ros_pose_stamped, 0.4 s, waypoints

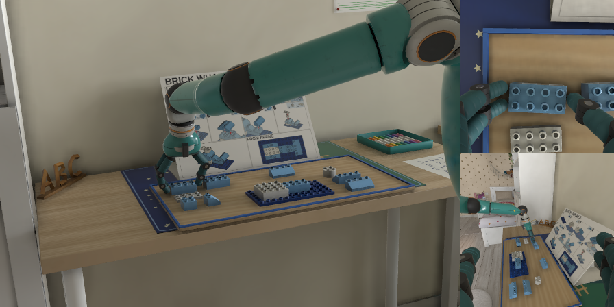R 397 -116 1121, 33 94 -12, 94 -32 6, 126, tips 0 -75 146, 12 74 147, -12 74 147. L 580 513 774, 29 -4 -96, -12 -99 0, 66, tips 0 42 145, 12 -41 146, -12 -42 146. Base. Camera -735 942 1228, 89 -38 -27, -41 -91 -5
right_pose: {position: {x: 0.3967, y: -0.1162, z: 1.1214}, orientation: {x: -0.597, y: -0.452, z: -0.552, w: 0.367}}
right_gripper: {position: 0.1261}
right_thumb: {thumb_x: 0.0000, thumb_y: -0.0749, thumb_z: 0.1456}
right_index: {index_x: 0.0115, index_y: 0.0736, index_z: 0.1467}
right_middle: {middle_x: -0.0115, middle_y: 0.0736, middle_z: 0.1467}
left_pose: {position: {x: 0.5802, y: 0.5134, z: 0.7743}, orientation: {x: 0.987, y: -0.061, z: 0.148, w: 0.010}}
left_gripper: {position: 0.0662}
left_thumb: {thumb_x: 0.0000, thumb_y: 0.0422, thumb_z: 0.1454}
left_index: {index_x: 0.0115, index_y: -0.0407, index_z: 0.1462}
left_middle: {middle_x: -0.0115, middle_y: -0.0416, middle_z: 0.1462}
base: {forward: 0.0000, left: 0.0000, turn_left: 0.000}

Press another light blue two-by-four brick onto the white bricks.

right_pose: {position: {x: 0.3964, y: -0.1161, z: 1.1218}, orientation: {x: -0.597, y: -0.452, z: -0.552, w: 0.367}}
left_pose: {position: {x: 0.5810, y: 0.5130, z: 0.7719}, orientation: {x: 0.987, y: -0.061, z: 0.149, w: 0.010}}
left_gripper: {position: 0.0454}
left_thumb: {thumb_x: 0.0000, thumb_y: 0.0306, thumb_z: 0.1446}
left_index: {index_x: 0.0115, index_y: -0.0312, index_z: 0.1463}
left_middle: {middle_x: -0.0115, middle_y: -0.0315, middle_z: 0.1463}
base: {forward: 0.0007, left: 0.0005, turn_left: 0.000}
